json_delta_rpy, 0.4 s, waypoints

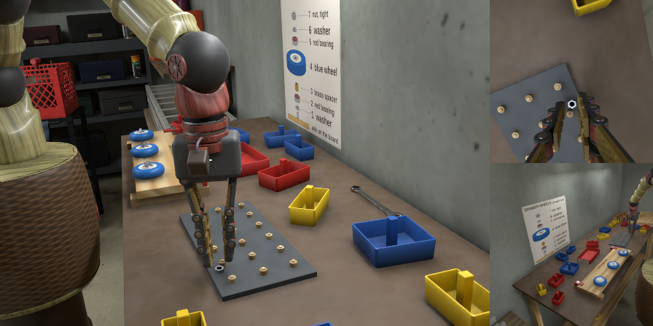R 348 -623 51, 0 0 -100, -92 39 0, 18. Base. Camera 176 -1215 387, 34 89 -31, 92 -38 -7

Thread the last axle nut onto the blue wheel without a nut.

{"arm": {"position": {"x": -0.1, "y": 1.8, "z": -0.1}}, "base": {"forward": 0.1, "left": 0.2, "turn_left": 0.0}}
